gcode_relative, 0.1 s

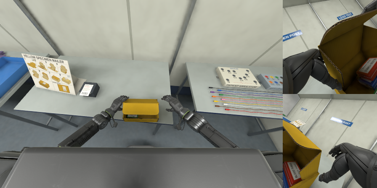R 399 -151 970, 46 43 -78, 70 37 61, 66, tips 13 0 104, 18 78 105, 3 79 105, -11 78 103, -23 78 91. L 430 114 911, 50 -48 -72, -67 31 -67, 79, tips 12 5 105, 18 -90 104, 3 -83 105, -10 -83 102, -23 -82 89. Base. Head 0 57. Camera 121 0 1527, 54 0 -84, 0 -100 0

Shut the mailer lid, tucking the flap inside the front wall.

T1 G91 G1 X-4.1 Y14.8 Z8.0 A-1.6 B1.0 C-2.7 S66.3
T2 G91 G1 X0.4 Y1.5 Z0.1 A-0.4 B0.4 C-0.2 S76.7
T2 M100 (ring) -0.1 2.4 0.2
T2 M100 (little) -0.9 0.9 0.0
